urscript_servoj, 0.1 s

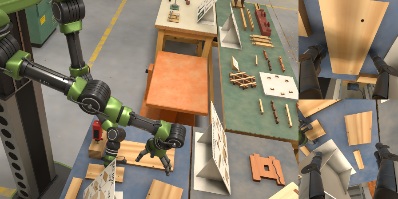R joints -12 65 11 9 -116 13, 678 -77 1042, 0 0 -100, 100 0 0, 126, tips 0 -75 146, 12 74 147, -12 74 147. L joints -28 7 69 40 -58 124, 423 -45 797, -18 -5 -98, 32 -95 -1, 113, tips 0 65 146, 12 -66 146, -12 -64 146. Torso joints 764. Base. Camera 886 -892 2108, -24 73 -64, 92 38 9
servoj([-0.2130, 1.1409, 0.1943, 0.1501, -2.0161, 0.2302]) # right
rq_move(0) # right
set_thumb([0.000, -0.075, 0.146]) # right
set_index([0.012, 0.074, 0.147]) # right
set_middle([-0.012, 0.074, 0.147]) # right
servoj([-0.4846, 0.1165, 1.2100, 0.6910, -1.0048, 2.1595]) # left
rq_move(27) # left
set_thumb([0.000, 0.065, 0.146]) # left
set_index([0.012, -0.066, 0.146]) # left
set_middle([-0.012, -0.064, 0.146]) # left
set_torso([0.764])
set_base([0.000, 0.000, 0.0000])

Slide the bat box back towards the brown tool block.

servoj([-0.2131, 1.1329, 0.2113, 0.1509, -2.0253, 0.2318]) # right
servoj([-0.4840, 0.1143, 1.2180, 0.6891, -1.0094, 2.1632]) # left
rq_move(29) # left
set_index([0.012, -0.064, 0.146]) # left
